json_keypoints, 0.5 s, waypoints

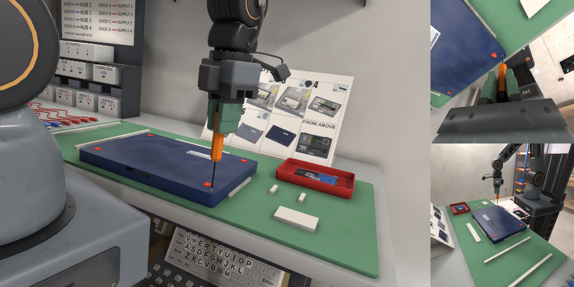R 381 -40 160, 0 0 -100, -32 -95 0, 18. Base. Camera -10 -317 257, 78 57 -27, 61 -78 12
{"arm": {"points": [380.3, -39.8, 279.7, 386.6, -22.2, 159.7, 374.5, -58.0, 159.8]}, "base": [0.0, 0.0, 0.000]}

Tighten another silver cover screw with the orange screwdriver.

{"arm": {"points": [381.2, -39.6, 277.6, 386.2, -25.9, 157.6, 376.8, -53.8, 157.6]}}
